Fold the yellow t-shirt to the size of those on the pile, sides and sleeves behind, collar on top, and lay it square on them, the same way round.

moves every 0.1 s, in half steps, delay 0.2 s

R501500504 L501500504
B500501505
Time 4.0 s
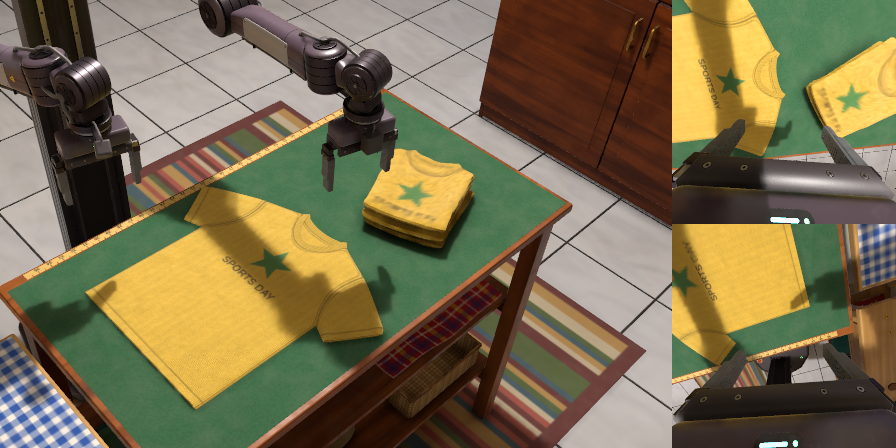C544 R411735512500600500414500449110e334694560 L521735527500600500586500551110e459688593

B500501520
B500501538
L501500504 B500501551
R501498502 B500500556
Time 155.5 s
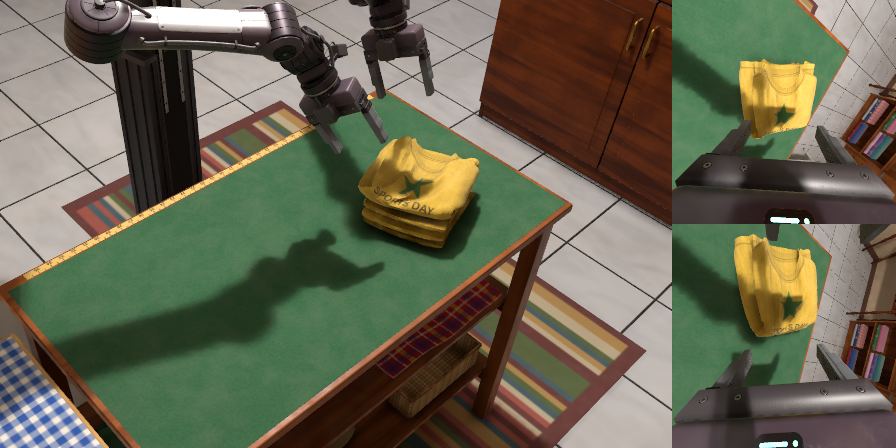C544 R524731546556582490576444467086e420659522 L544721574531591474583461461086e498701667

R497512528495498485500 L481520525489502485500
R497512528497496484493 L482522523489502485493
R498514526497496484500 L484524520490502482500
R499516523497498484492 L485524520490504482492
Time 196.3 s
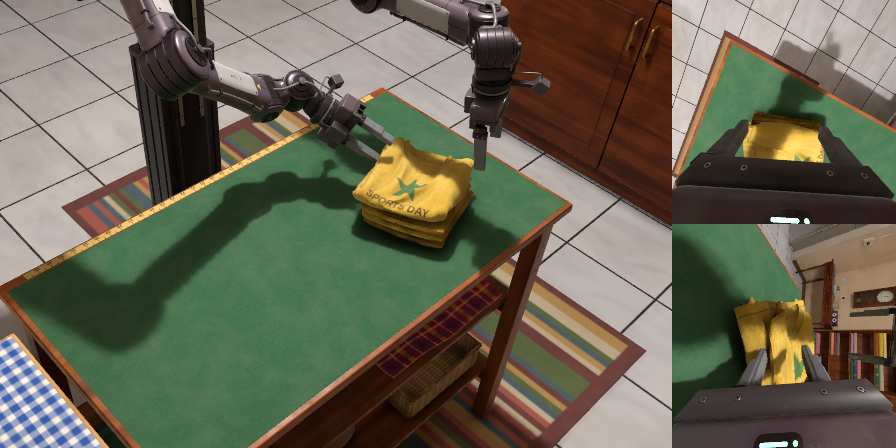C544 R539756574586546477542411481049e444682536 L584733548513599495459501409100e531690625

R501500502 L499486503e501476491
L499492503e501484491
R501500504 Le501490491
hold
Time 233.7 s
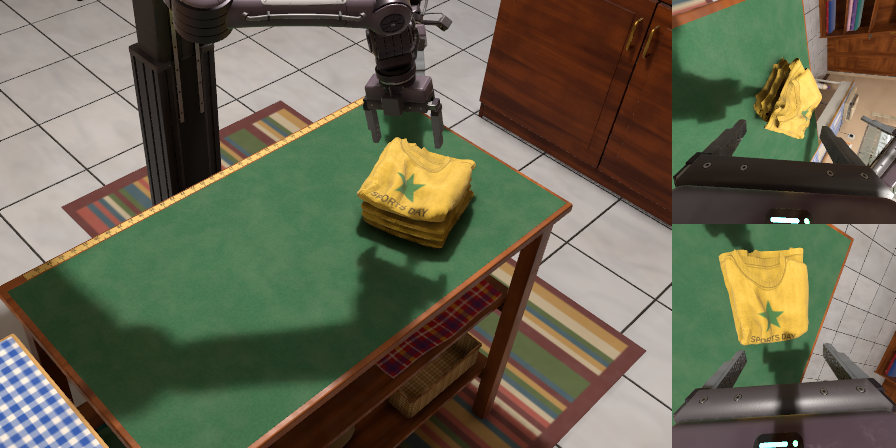C544 R544726543525597495588475460110e458653532 L554740605512564424512423437106e482704693

L505476503511490501500
L505478503509490501500
L505482503509492501500
L503486503506494500500e516500505
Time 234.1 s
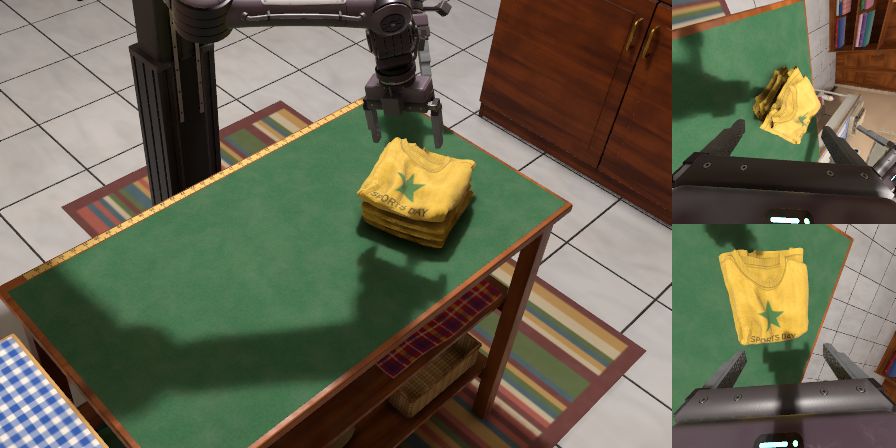C544 R544726542525597495588475460110e458653532 L555734605517571432519430432110e483704692

L501492504502496499500e509500508
Le501502497
hold
L501502504500500500500
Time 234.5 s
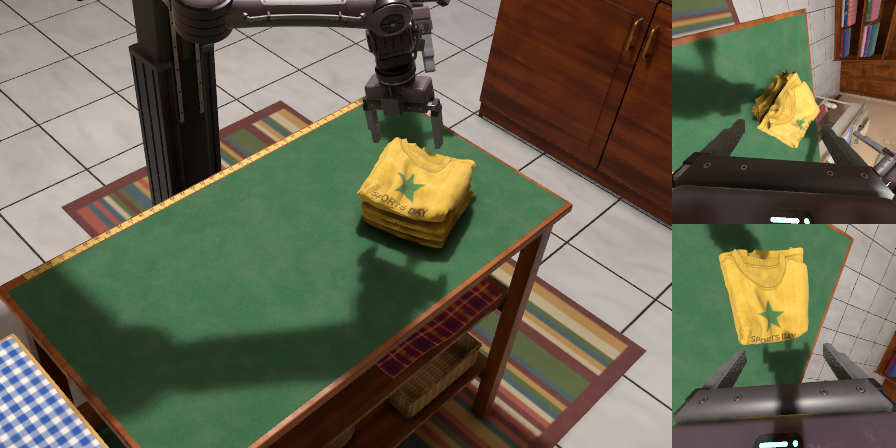C544 R544726542525597495588475460110e458653532 L556731605521574436522433429110e486704694

R499502503
R490500501499500498500 L500500506e503498503
R478498499499500496500 L497498509e507494515
R467496496500500494500 L496496512e508492518
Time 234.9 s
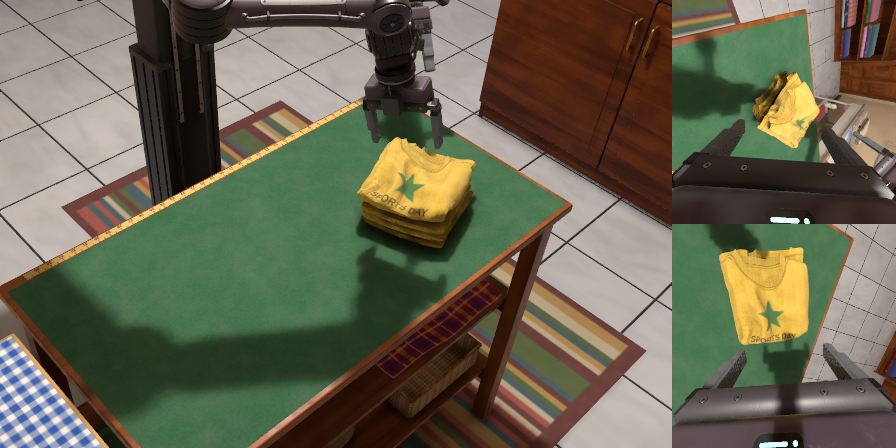C544 R544726542525597495588475460110e458653532 L556730605521574436523433429110e486704694

R461496496499498492500 L496494512e508492516
R458496495499498492500 L494492515
R456496494499498492500 L495492516
R453494492499498492500 L497492518e503494509
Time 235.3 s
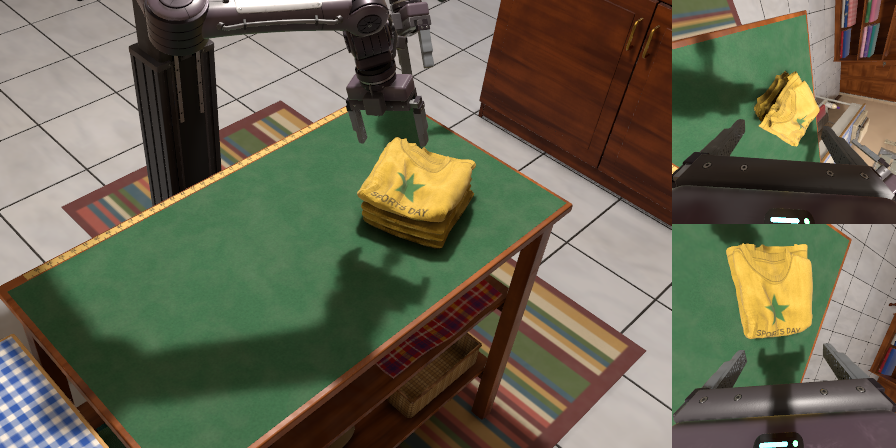C544 R536725541530595494587470461110e449655526 L555729607521574436523433429110e488702699

R451494493499500490500 L496494518e508490516
R451494493499500490500 L495494516e507488521
R452494495499498492500 L495492516e506488519
R454494494499498492500 L495492516
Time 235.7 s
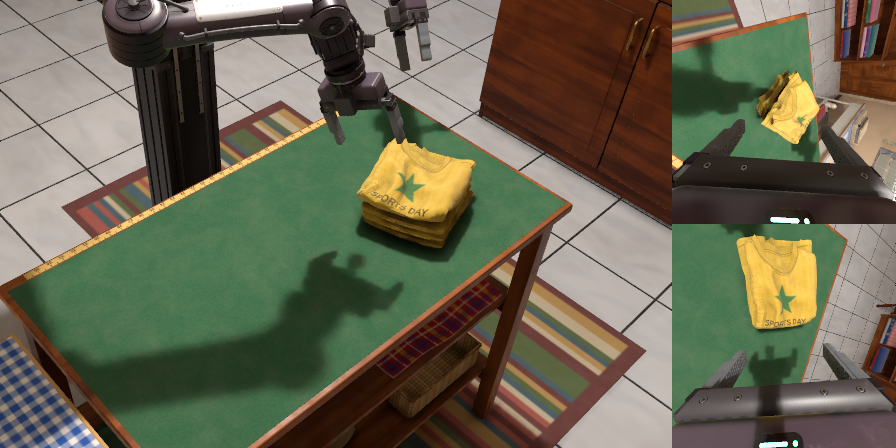C544 R526723539537593494585463462110e435657520 L554727610521574436523433429110e488700703

R456496494499498490500 L497492516
R458496493499500492500 L497492516e505494509
R462494494500500494500 L496494514e508488516
R468496498500498494500 L496498514e508486518
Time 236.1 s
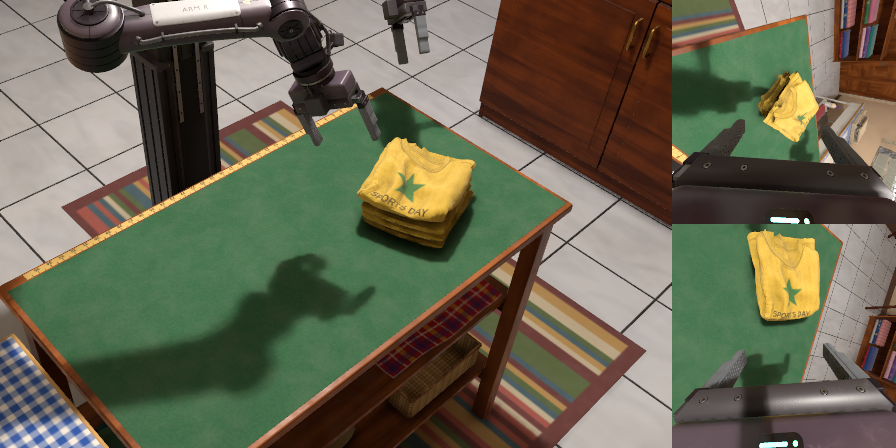C544 R515722537544590493582457463110e420658517 L553724613521574436523433429110e488698707

R475498500500498494500 L497498511e509488514
R485500501
hold
L501502504
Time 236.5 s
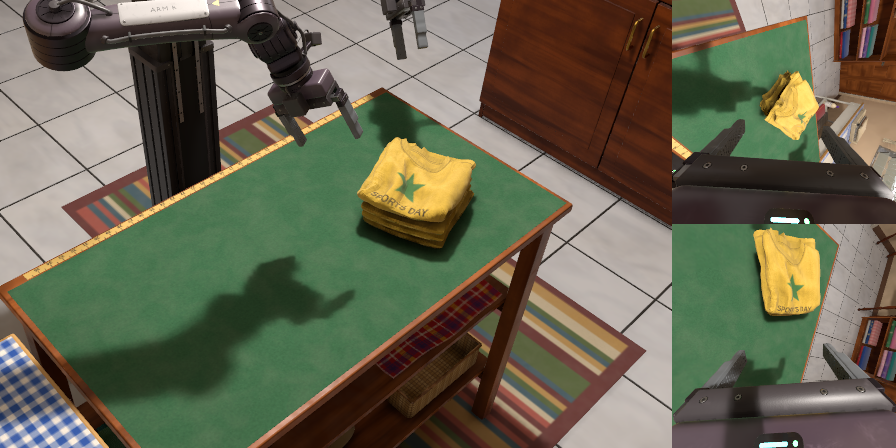C544 R508721536548587494581453464110e408657516 L552723615521574436523433429110e489694712

hold
R501500504
hold
hold
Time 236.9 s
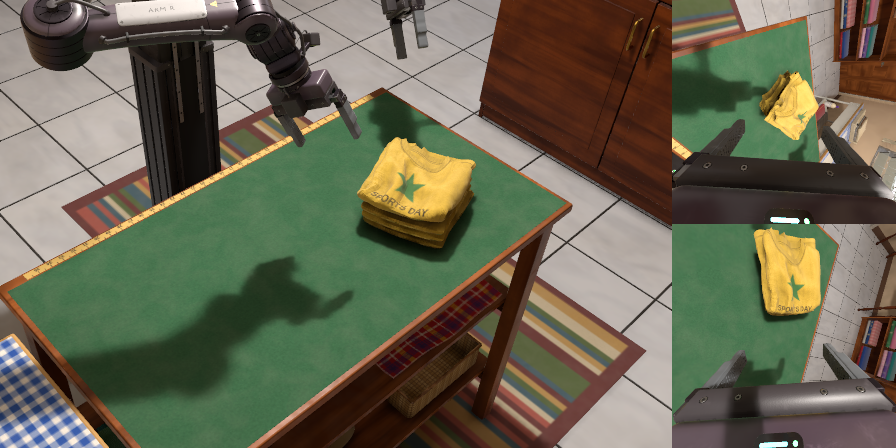C544 R508721536548587494581453464110e407657516 L552723615521574436523433429110e489694712

R499498504 L499502504
hold
hold
hold
hold
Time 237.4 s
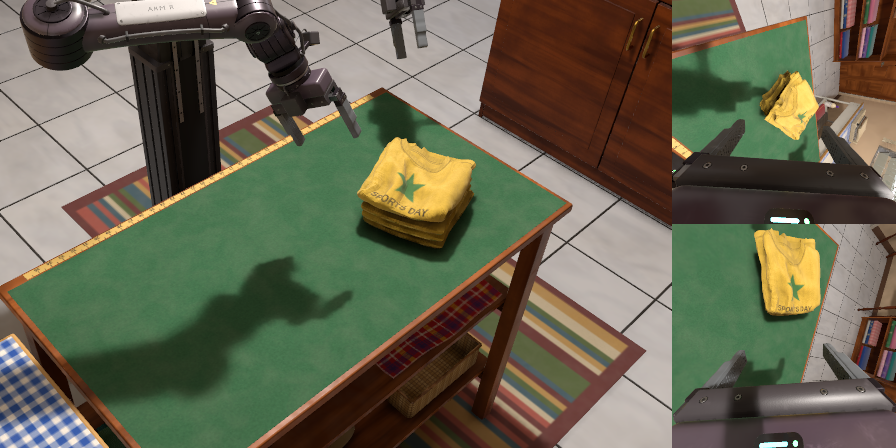C544 R508720536548587494581453464110e407657516 L552723615521574436523433429110e489694712

hold
R501502504
hold
hold
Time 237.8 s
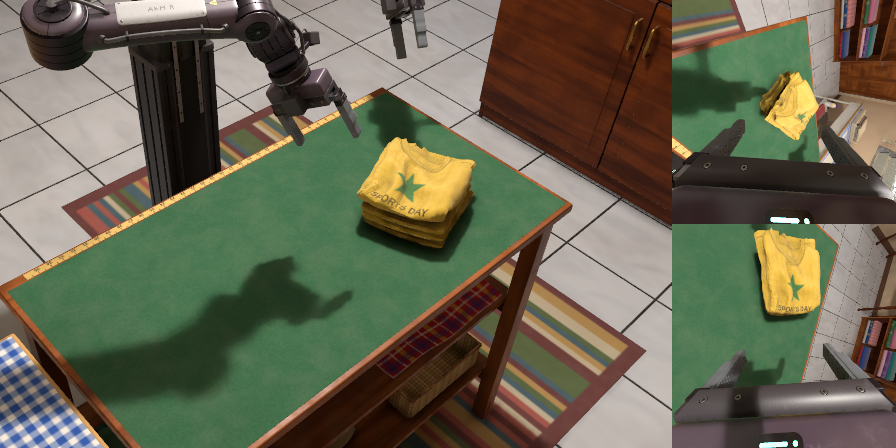C544 R508720536548587494581453464110e407657516 L552723615521574436523433429110e489694712

hold
hold
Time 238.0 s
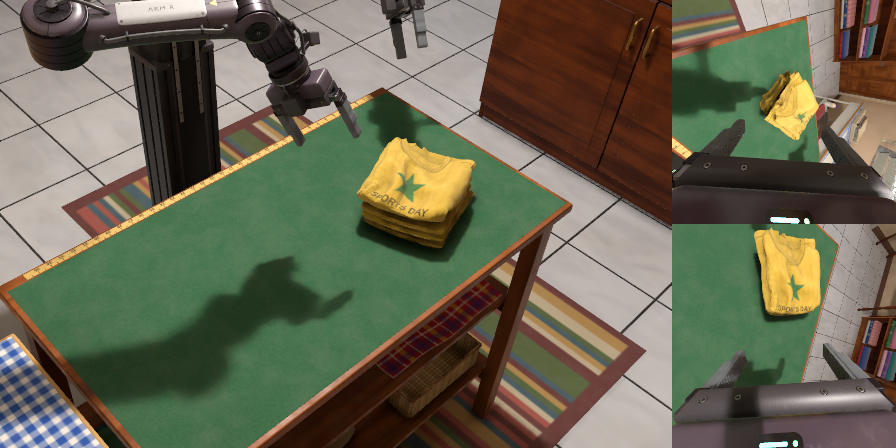C544 R508720536548587494581453464110e407657516 L552723615521574436523433429110e489694712

hold
hold
hold
R501500504
done
